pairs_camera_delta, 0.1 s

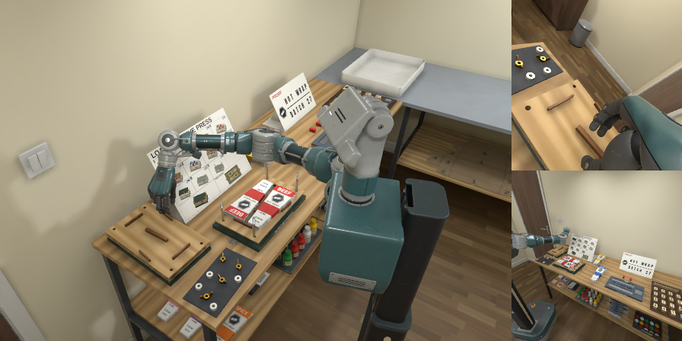R -294 120 1321, 1 79 61, -26 59 -76, 34, tips 15 22 124, 24 72 125, 6 72 126, -10 40 66, -22 39 59. Base. Camera 1062, 0 -79 -61

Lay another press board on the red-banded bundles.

position x=-30 y=+39 z=+5 rotation rx=+0.5 ry=+7.0 rz=+6.0 grip=-1 thumb thumb_x=-1 thumb_y=+0 thumb_z=+0 index index_x=+0 index_y=+0 index_z=+0 middle middle_x=+0 middle_y=+0 middle_z=+0 ring ring_x=+0 ring_y=+0 ring_z=+0 little little_x=+0 little_y=+0 little_z=+0 | base forward=+0 left=+0 turn_left=+0.0
